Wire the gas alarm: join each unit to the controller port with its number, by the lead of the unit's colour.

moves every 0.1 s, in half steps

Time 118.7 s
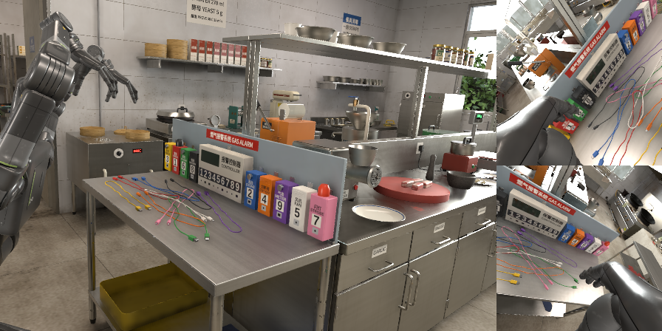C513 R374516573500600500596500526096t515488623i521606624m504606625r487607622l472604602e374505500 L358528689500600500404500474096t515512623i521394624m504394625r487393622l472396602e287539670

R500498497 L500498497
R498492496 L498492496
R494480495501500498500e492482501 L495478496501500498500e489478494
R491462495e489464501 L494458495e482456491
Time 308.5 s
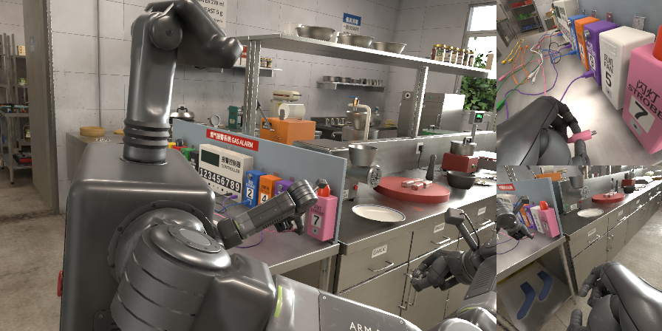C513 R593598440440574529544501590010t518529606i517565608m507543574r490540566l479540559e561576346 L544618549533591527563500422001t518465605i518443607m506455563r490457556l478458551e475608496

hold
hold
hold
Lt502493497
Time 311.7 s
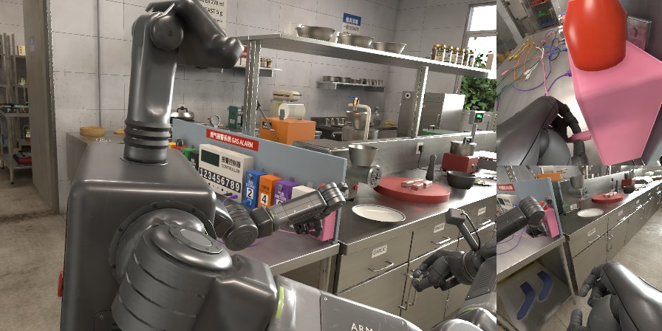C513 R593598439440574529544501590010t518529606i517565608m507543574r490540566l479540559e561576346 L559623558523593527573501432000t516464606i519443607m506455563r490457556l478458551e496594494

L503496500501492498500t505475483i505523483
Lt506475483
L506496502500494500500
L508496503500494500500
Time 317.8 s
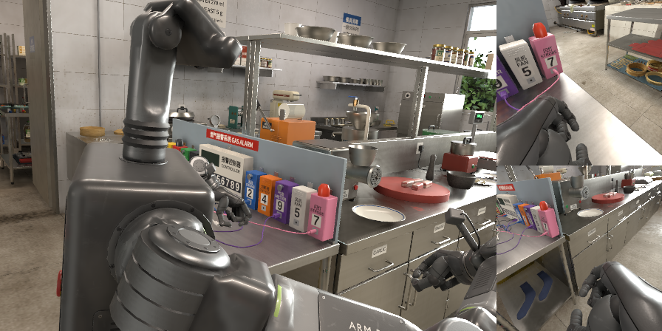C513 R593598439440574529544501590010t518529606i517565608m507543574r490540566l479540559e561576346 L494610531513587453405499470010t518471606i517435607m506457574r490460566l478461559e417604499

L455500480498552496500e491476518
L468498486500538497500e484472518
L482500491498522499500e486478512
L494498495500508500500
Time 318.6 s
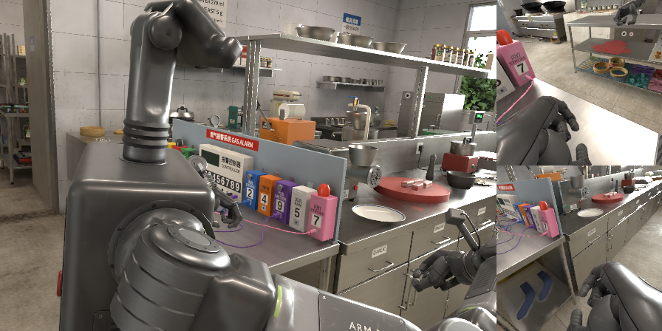C513 R593598439440574529544501590010t518529606i517565608m507543574r490540566l479540559e561576346 L487611528502587450400501498010t518471606i517435607m506457574r490460566l478461559e414599502

B497508500
B494517500
B491527500
B487537500
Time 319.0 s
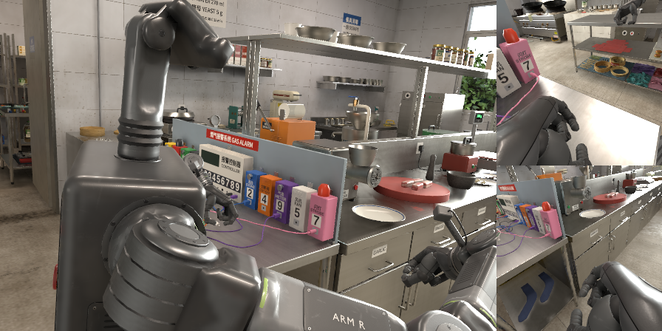C513 R589598444440574529544500590010t518529606i517565608m507543574r490540566l479540559e557576352 L484610533502587450400500498010t518471606i517435607m506457574r490460566l478461559e410599507

B484544500
B482551500
B481555500
B479560499
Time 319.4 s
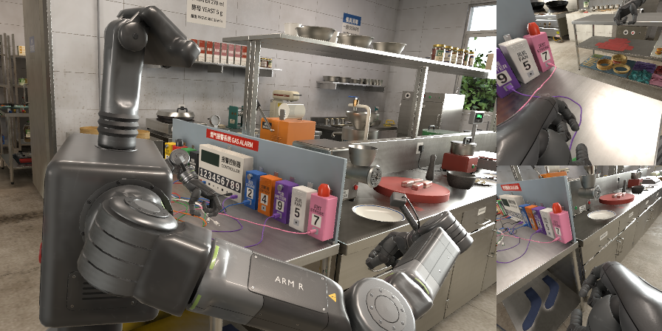C513 R574598464440574529544501590010t518529606i517565608m507543574r490540566l479540559e544576368 L468611553502587450400501498010t518471606i517435607m506457574r490460566l478461559e397599523

B478562499
B477564500
B478562500
B479560500
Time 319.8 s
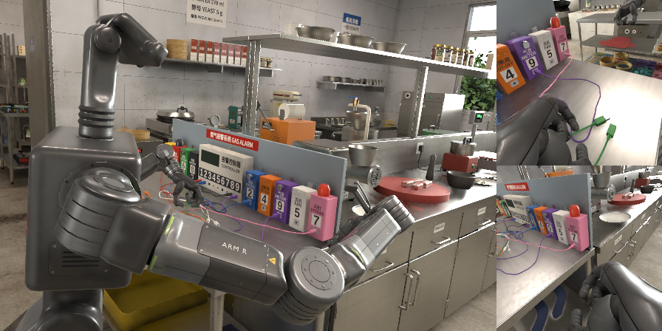C513 R556598486440575529544501590010t518529606i517565608m507543574r490540566l479540559e526576390 L451611575502587450400501498010t518471606i517435607m506457574r490460566l478461559e380599545

B480556500
B482551500
B484546500
B487538500
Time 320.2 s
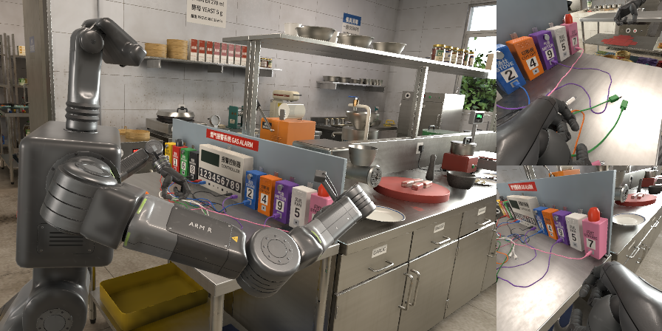C513 R542598503440575529544501590010t518529606i517565608m507543574r490540566l479540559e512576408 L437611592502587450400501498010t518471606i517435607m506457574r490460566l478461559e366599563

B489530500
B492521499
B496511500
L501496496
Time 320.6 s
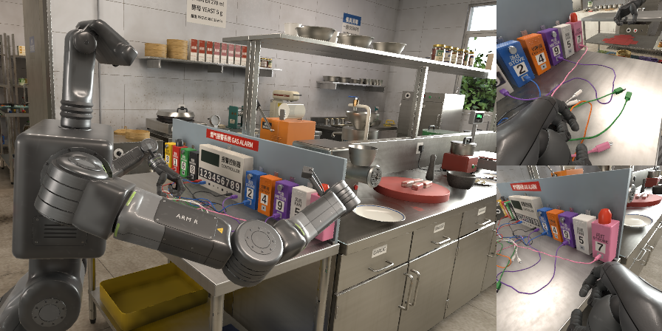C513 R537598509440575529544501590010t518529606i517565608m507543574r490540566l479540559e506576415 L432611598502587450400501498010t518471606i517435607m506457574r490460566l478461559e359599571

hold
hold
hold
hold
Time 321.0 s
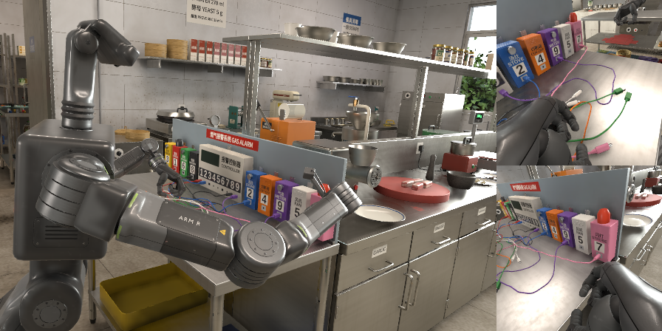C513 R538598509440574529544501590010t518529606i517565608m507543574r490540566l479540559e506576416 L432611598502587450400501498010t518471606i517435607m506457574r490460566l478461559e360599571

hold
hold
hold
R500498497 L502518484
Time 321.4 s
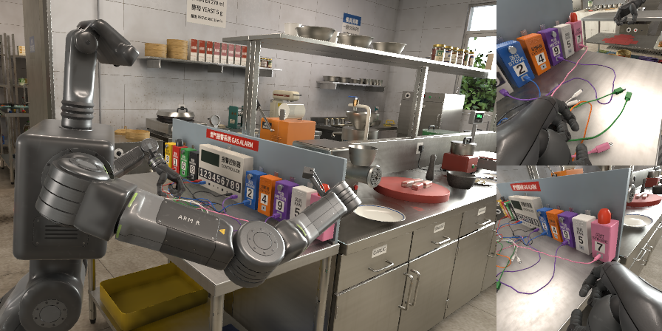C513 R538598509440574529544501590010t518529606i517565608m507543574r490540566l479540559e506576416 L432611598502587450400501498010t518471606i517435607m506457574r490460566l478461559e359599571

L504540472
L505564458
L505572454500502500500
L503572457
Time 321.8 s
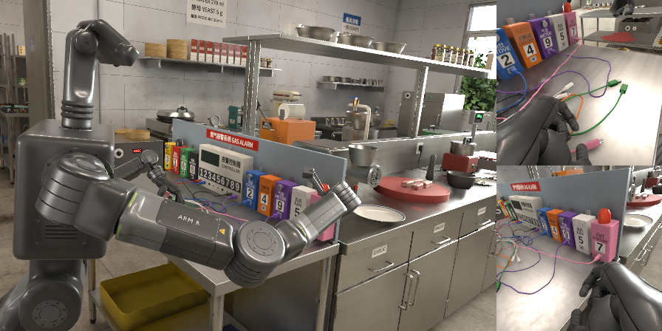C513 R538598509440574529544501590010t518529606i517565608m507543574r490540566l479540559e506576416 L433623590501586450400500498010t518471606i517435607m506457574r490460566l478461559e358604565

L503560470
L502548481
L500536490
L499520494
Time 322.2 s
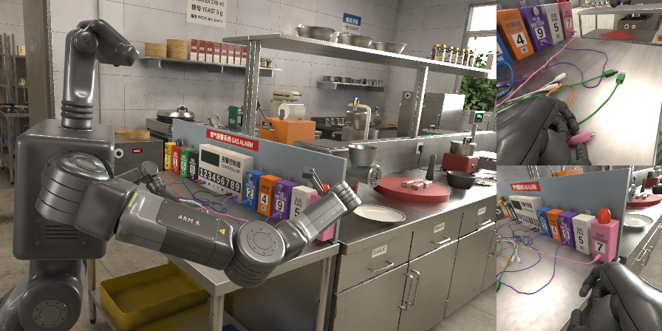C513 R538598509440574529544501590010t518529606i517565608m507543574r490540566l479540559e506576416 L434632587501586450400501499010t518471606i518435607m506457574r490460566l478461559e357608560

L500506497502500501500
Li500500501
L498504499r500499501
hold
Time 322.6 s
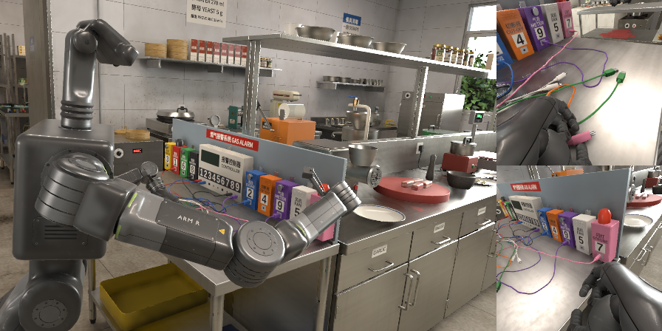C513 R538598509440574529544501590010t518529606i517565608m507543574r490540566l479540559e506576416 L434632587501587451400501499010t518471606i518435608m506457574r490460566l478461559e357608560

Lt500495500i501505500
hold
L497504498i500505500
Li500505500
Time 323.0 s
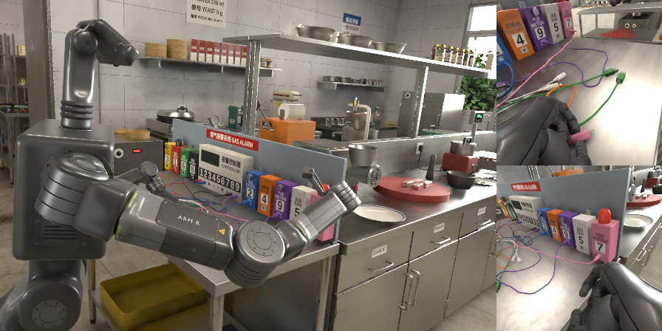C513 R538598509440574529544501590010t518529606i517565608m507543574r490540566l479540559e506576416 L434632587501587451400501499004t518467606i518439608m506457574r490460566l478461559e357608560

Lt499499500i500505500
L498506499t500501500i501505500
Lt500498498i501504498r500500499
Lt501489495i502511494m500500497r500500497l501500498
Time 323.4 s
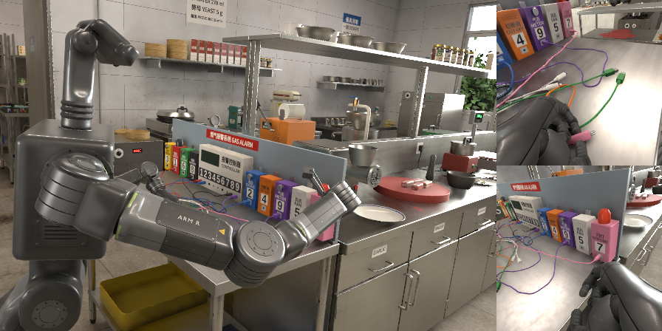C513 R538598509440574529544501590010t518529606i517565608m507543574r490540566l479540559e506576416 L434632587501587451400501499002t518466606i519443607m506457574r490460565l478461559e357608560

L497492498t501482490i503517489
L497468498t502481489i504517489m500500497r500500497l501500497
L501442506496492502500m500500497r500500497
L509424517496480502500t502483490i503516490m500500497r500500497l501500498
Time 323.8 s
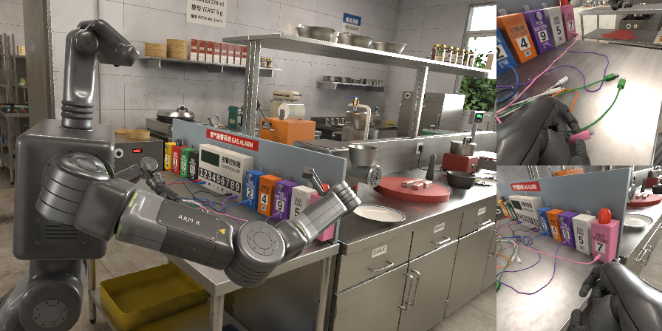C513 R538598509440574529544501590010t518529606i517565608m507543574r490540566l479540559e506576416 L434626588502586450400500496000t518465605i519443607m507457570r490460562l479461556e357607561

L516428532494466505500t501487494i502512494m500500497r500500497l500500498
L523450545491452508500t501492496i502508496m500500497l500500498
L526474555488444509500m500500497r500499497l500500498
L527490556488440509500m500500497l500499498
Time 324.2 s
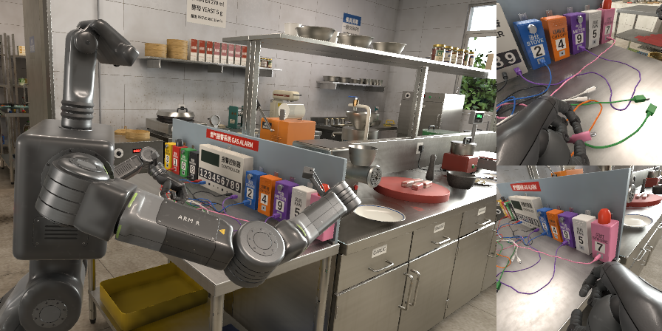C513 R538598509440574529544501590010t518529606i517565608m507543574r490540566l479540559e506576416 L438618596512584447405495470000t517465606i521444608m507457566r490460559l479461554e358605565

L527498556490440507500m500500497r500499498l500499498
L529500555491440508500t502490495i500509495m500499498r500499498
L529500555491440508500t502491496i500508496l500499499
L529498555490440510500t502489495i501510495m500499499r500499499
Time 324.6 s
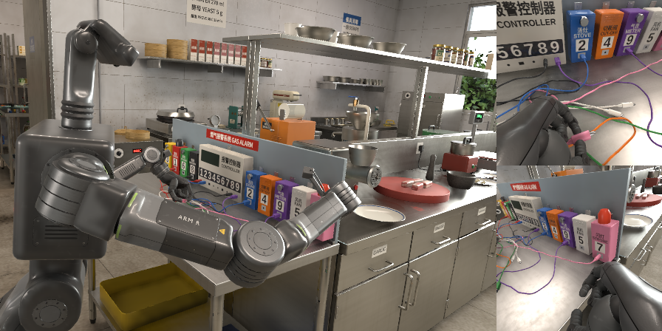C513 R538598509440574529544501590010t518529606i517565608m507543574r490540566l479540559e506576416 L444618607528582449424486437001t518465606i519444607m507456563r490459557l478459552e360605566

L529498555488438509500t502487493i502511493r499498499l500499499
L527498554490440507500t501491496i501508496
L527498554491440508500
L527498554491440508500
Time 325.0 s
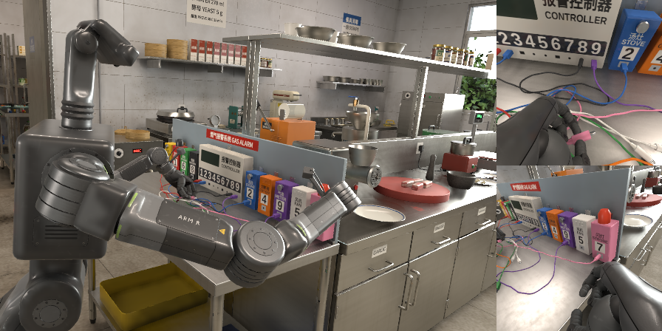C513 R538598509440574529544501590010t518529606i517565608m507543574r490540566l479540559e506576416 L450618619543580458459476412001t518465606i518443608m507455563r490457556l478458551e364604569

L530498553490440510500t501490495i502509495
L530498553488438509500t501491495i502508495
L530498553488438509500
L528498552491438508500
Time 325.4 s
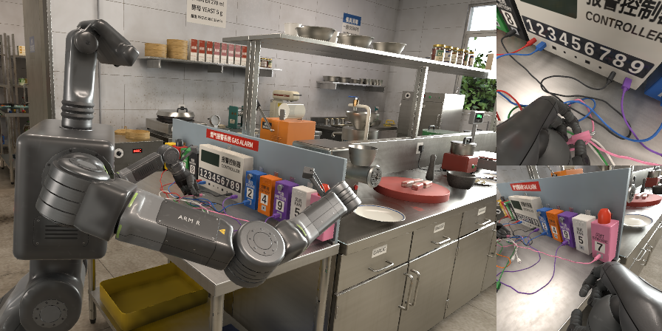C513 R538598509440574529544501590010t518529606i517565608m507543574r490540566l479540559e506576416 L457618630553580472498468405001t518465606i519443608m507455562r490457556l478458551e372602574

L530498553491440508500
L531498552490440510500
L531498552488440509500
L529498550488440509500t501490495i501509495
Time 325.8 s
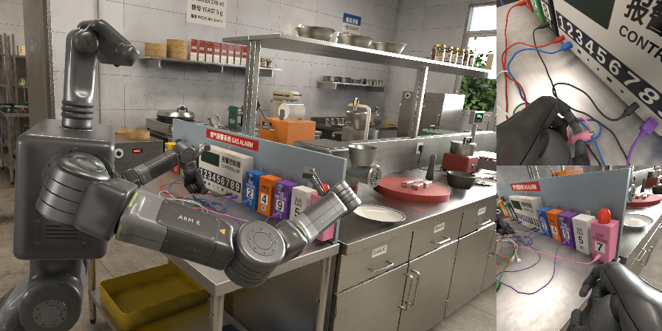C513 R538598509440574529544501590010t518529606i517565608m507543574r490540566l479540559e506576416 L462618640556582485532463413001t517465606i519443608m507455562r490457556l478458551e384599580

L526496545492448507500t501491496i501508496
L522494534495458506500
L513496520496474505500
hold
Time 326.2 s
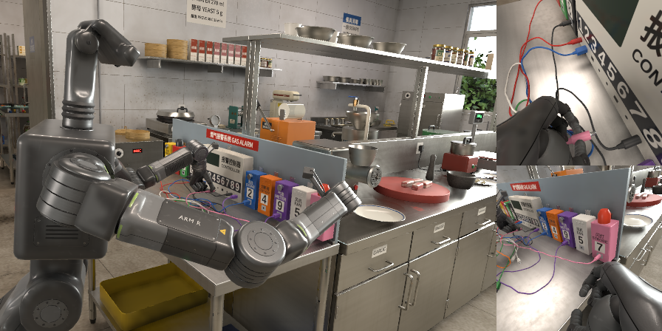C513 R538598509440574529544501590010t518529606i517565608m507543574r490540566l479540559e506576416 L466618648554584498557461428001t517465606i519443608m507455562r490457556l478458551e397595583

L500498500500496500500
L498496499
hold
L502496501
L514504511500496500500
